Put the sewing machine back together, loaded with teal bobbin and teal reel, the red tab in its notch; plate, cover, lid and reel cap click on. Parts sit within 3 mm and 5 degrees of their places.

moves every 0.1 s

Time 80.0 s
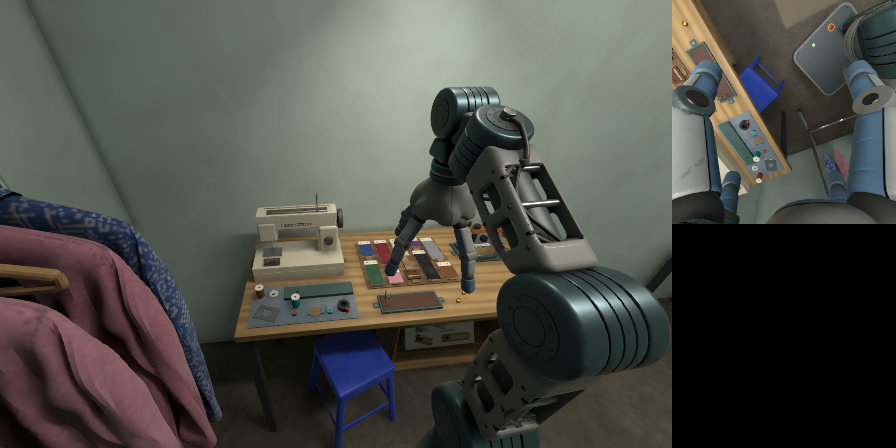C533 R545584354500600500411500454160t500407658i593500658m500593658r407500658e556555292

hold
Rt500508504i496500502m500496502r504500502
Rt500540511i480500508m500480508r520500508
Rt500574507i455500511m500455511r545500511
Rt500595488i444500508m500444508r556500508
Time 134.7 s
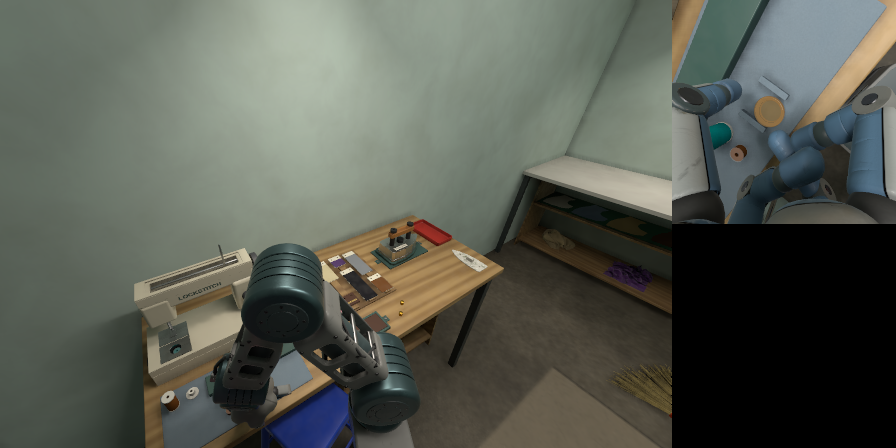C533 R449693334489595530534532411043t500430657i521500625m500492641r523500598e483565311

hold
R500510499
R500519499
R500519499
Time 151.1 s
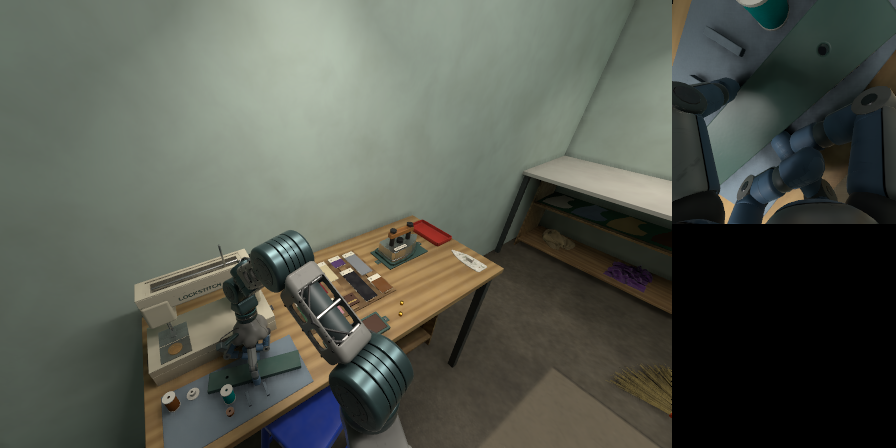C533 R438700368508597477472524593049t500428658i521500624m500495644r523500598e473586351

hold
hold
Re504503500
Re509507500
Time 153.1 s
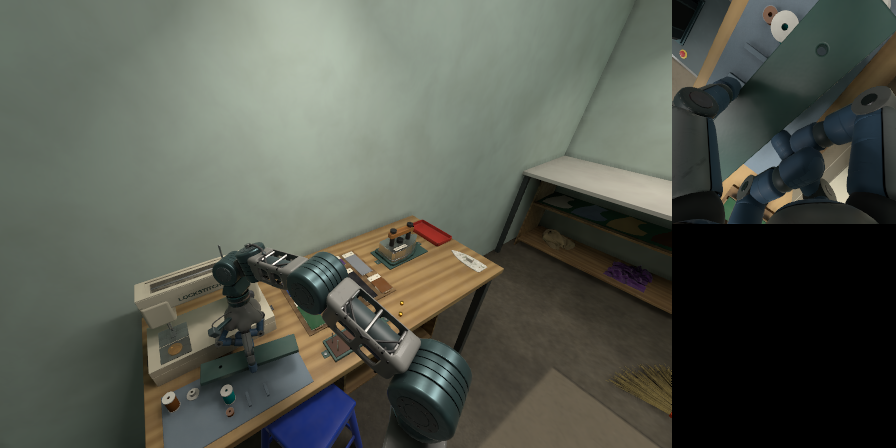C533 R436679366509598480459522588049t500428661i521500624m500495646r523500598e490597347

R486476488502470502500
R485483488502469502500
R486488488501469501500
R486488488501469500500
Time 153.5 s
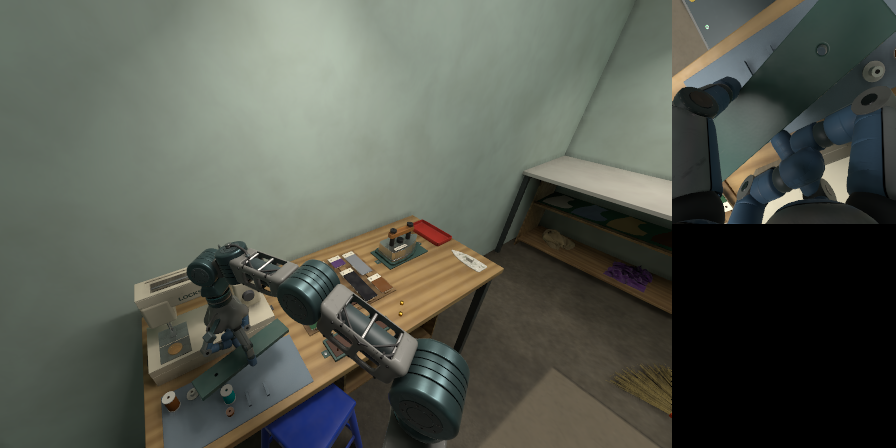C533 R430672362514598487423519561049t500428661i521500624m500495646r523500598e486598342

R486488488501468500500
R488486488501469500500
R489485489501469500500
R491484489500469500500
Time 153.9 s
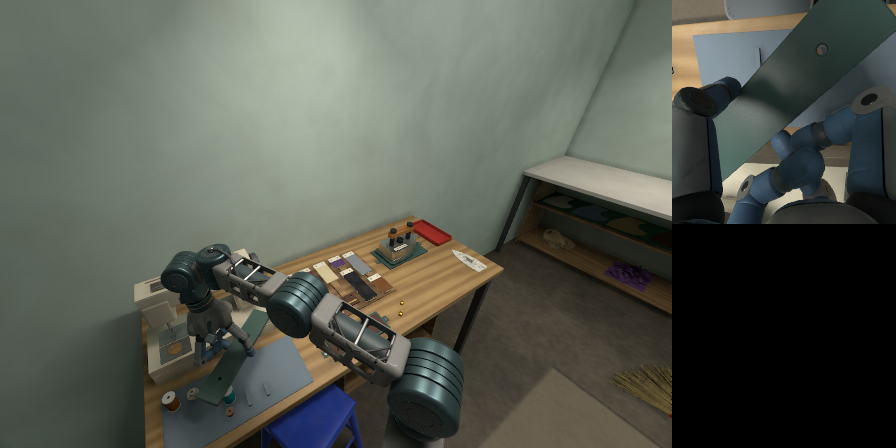C533 R425666357517598496404518520049t500428661i521500624m500495646r523500598e481603339

R492483490500469500500
R494482490500469500500
R496480490500469500500
R497479491500469500500
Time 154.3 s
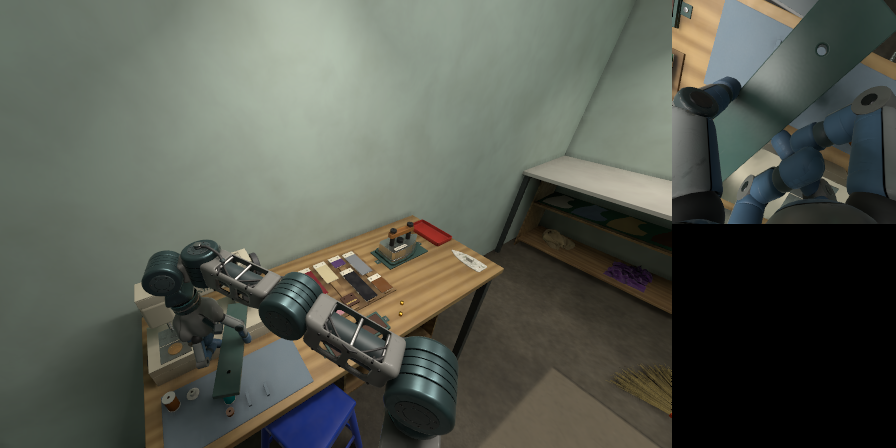C533 R423659354517599504404517480049t500428661i521500624m500495646r523500598e479601337

R498478491500469500500
R500478492500469499500
R501478492500469499500
R501477493500469500500
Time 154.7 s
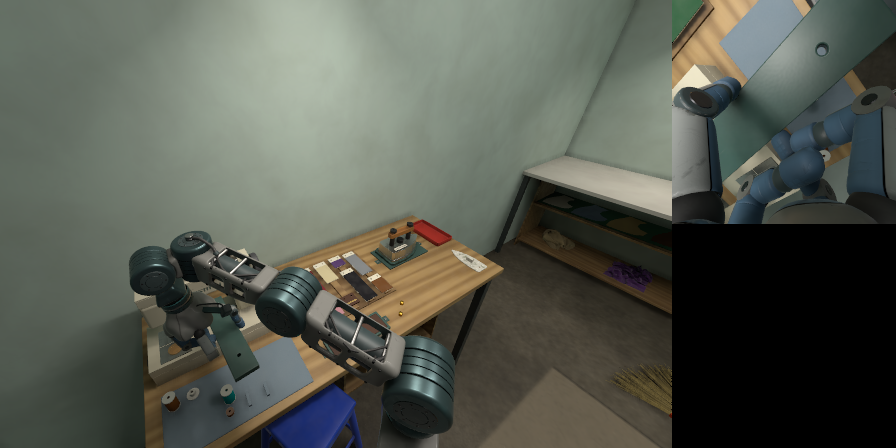C533 R423648350513598512427517434049t500428661i521500624m500495646r523500598e479596334

R502476494500469500500
R504476495500469500500
R504476497499469500500
R504476500499469499500
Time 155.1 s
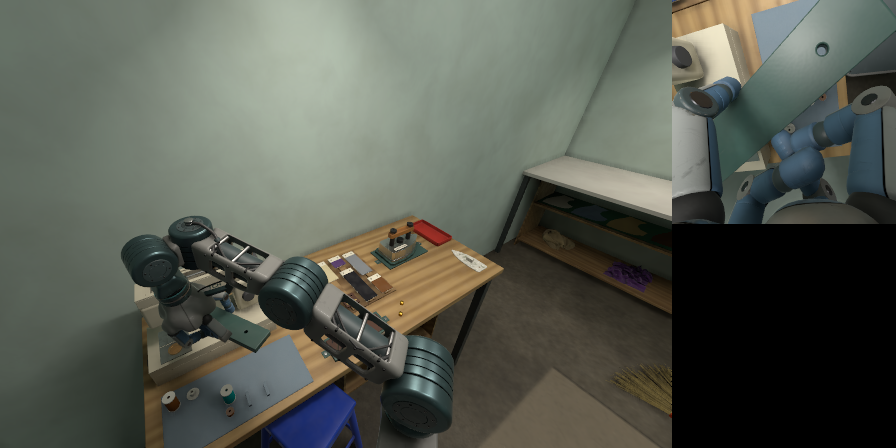C533 R424638348506599516464517408049t500428661i521500624m500495646r523500598e481588333

R503476502500470499500
R502477504500470500500e510485500
R502477507500469500500e507484503
R503477511500469500500e505484506
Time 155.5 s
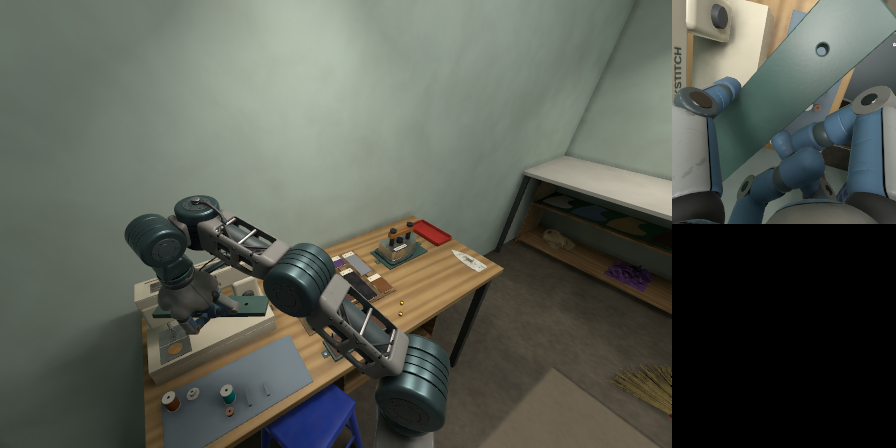C533 R425628351498599517508517402049t500428661i521500624m500495646r523500598e484581333

R500478514501469500500
R497478518501470500500
R489480527501472500500
R480484538501476500500
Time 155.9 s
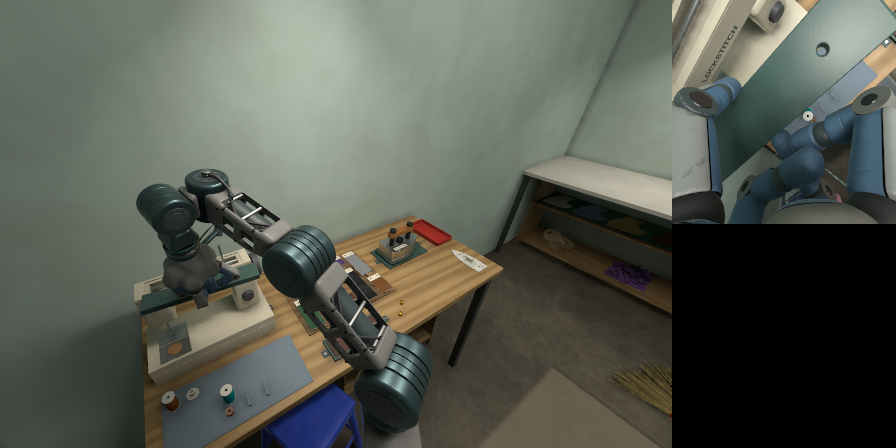C533 R421620360491598515549517414049t500428661i521500624m500495646r523500598e484574337

R471490546501484501500
R466494549501492501500
R469497544501496501500
R474497535501497501500
